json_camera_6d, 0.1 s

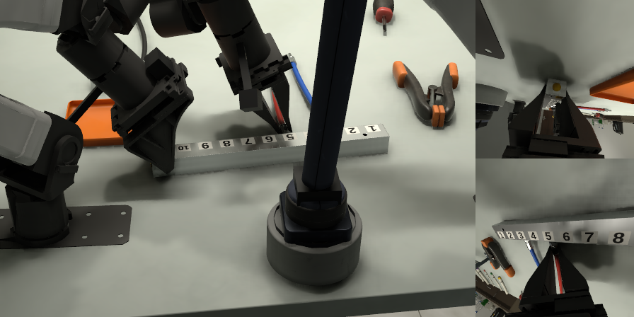R 59 -41 1025, 39 71 59, -90 42 9, 10. L -92 -1 978, 62 57 53, -17 -57 80, 30. Camera 578, -1 -82 -58
{"right": {"position": [0.059, -0.041, 1.025], "rotation": [0.189, 0.567, -0.802, -0.902, 0.423, 0.086], "gripper": 0.010}, "left": {"position": [-0.092, -0.001, 0.978], "rotation": [-0.766, 0.588, 0.259, -0.166, -0.571, 0.804], "gripper": 0.030}}

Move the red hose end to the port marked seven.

{"right": {"position": [0.058, -0.041, 1.025], "rotation": [0.189, 0.567, -0.802, -0.902, 0.423, 0.086], "gripper": 0.000}, "left": {"position": [-0.092, -0.001, 0.978], "rotation": [-0.767, 0.587, 0.259, -0.166, -0.571, 0.804], "gripper": 0.020}}
